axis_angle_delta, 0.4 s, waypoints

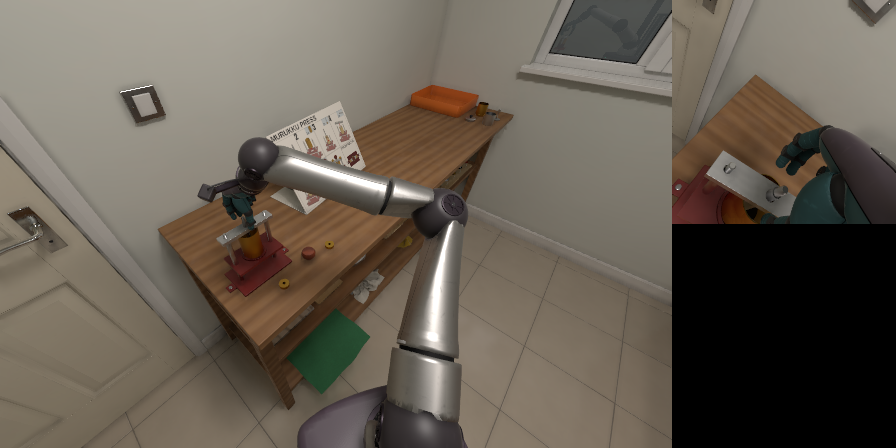R 563 231 199, -1 2 -100, 85 53 0, 48, tips 15 15 125, 24 79 125, 7 79 125, -10 41 65, -21 39 59. Base. Camera 23 132 650, 70 -19 -68, -26 -97 0

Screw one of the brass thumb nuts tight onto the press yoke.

position: 0.0 0.1 1.8; rotation: -0.14 -0.76 -0.64 0.7; gripper: 4.9; thumb: 0.0 0.0 0.0; index: 0.0 0.1 0.0; middle: 0.0 0.0 0.0; ring: 0.0 0.0 0.0; little: 0.0 0.0 0.0
base: 0.0 0.0 0.0
